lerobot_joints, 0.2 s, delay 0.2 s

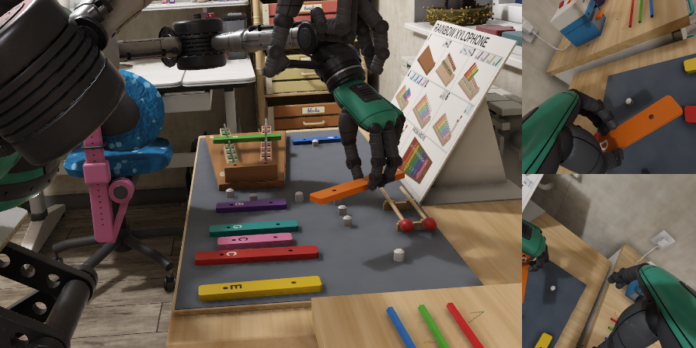R joints 127 55 -69 115 80 -98 57, 532 -170 291, 0 0 -100, 100 0 0, 96, tips 15 -12 123, 24 105 124, 6 106 125, -10 40 67, -21 39 60. L joints 109 34 -84 92 88 -58 0, 614 1 100, 1 0 -100, -54 84 -1, 23, tips 15 -28 124, 24 -66 125, 7 -67 125, -10 -42 56, -22 -42 51. Torso joints 88. Camera 434 -939 403, 3 96 -29, 100 -4 -5
{"right_j1.pos": 126.6, "right_j2.pos": 54.6, "right_j3.pos": -68.9, "right_j4.pos": 114.8, "right_j5.pos": 80.5, "right_j6.pos": -98.1, "right_j7.pos": 57.3, "right_grip.pos": 100, "right_thumb_x.pos": 15.0, "right_thumb_y.pos": -12.3, "right_thumb_z.pos": 123.0, "right_index_x.pos": 23.8, "right_index_y.pos": 105.4, "right_index_z.pos": 124.3, "right_middle_x.pos": 6.1, "right_middle_y.pos": 106.3, "right_middle_z.pos": 125.3, "right_ring_x.pos": -10.0, "right_ring_y.pos": 40.0, "right_ring_z.pos": 66.6, "right_little_x.pos": -21.0, "right_little_y.pos": 38.7, "right_little_z.pos": 59.7, "left_j1.pos": 108.9, "left_j2.pos": 33.6, "left_j3.pos": -83.6, "left_j4.pos": 91.6, "left_j5.pos": 88.1, "left_j6.pos": -58.0, "left_j7.pos": 0.2, "left_grip.pos": 24, "left_thumb_x.pos": 14.7, "left_thumb_y.pos": -28.1, "left_thumb_z.pos": 124.2, "left_index_x.pos": 23.6, "left_index_y.pos": -66.4, "left_index_z.pos": 125.3, "left_middle_x.pos": 6.5, "left_middle_y.pos": -66.5, "left_middle_z.pos": 125.2, "left_ring_x.pos": -10.1, "left_ring_y.pos": -42.5, "left_ring_z.pos": 56.0, "left_little_x.pos": -22.0, "left_little_y.pos": -42.0, "left_little_z.pos": 50.8, "t1.pos": 87.6}

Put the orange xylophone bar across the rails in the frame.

{"right_j1.pos": 126.5, "right_j2.pos": 54.6, "right_j3.pos": -69.0, "right_j4.pos": 114.8, "right_j5.pos": 80.4, "right_j6.pos": -98.1, "right_j7.pos": 57.3, "right_grip.pos": 100, "right_thumb_x.pos": 14.9, "right_thumb_y.pos": -12.0, "right_thumb_z.pos": 123.1, "right_index_x.pos": 23.8, "right_index_y.pos": 105.4, "right_index_z.pos": 124.3, "right_middle_x.pos": 5.4, "right_middle_y.pos": 106.3, "right_middle_z.pos": 125.3, "right_ring_x.pos": -10.1, "right_ring_y.pos": 40.2, "right_ring_z.pos": 66.6, "right_little_x.pos": -20.7, "right_little_y.pos": 38.6, "right_little_z.pos": 59.8, "left_j1.pos": 111.6, "left_j2.pos": 55.3, "left_j3.pos": -86.8, "left_j4.pos": 115.0, "left_j5.pos": 71.3, "left_j6.pos": -62.4, "left_j7.pos": 36.8, "left_grip.pos": 9, "left_thumb_x.pos": 15.4, "left_thumb_y.pos": -41.5, "left_thumb_z.pos": 120.8, "left_index_x.pos": 23.3, "left_index_y.pos": -59.5, "left_index_z.pos": 123.3, "left_middle_x.pos": 6.2, "left_middle_y.pos": -59.4, "left_middle_z.pos": 123.0, "left_ring_x.pos": -10.5, "left_ring_y.pos": -41.9, "left_ring_z.pos": 56.7, "left_little_x.pos": -21.6, "left_little_y.pos": -42.0, "left_little_z.pos": 50.6, "t1.pos": 88.4}
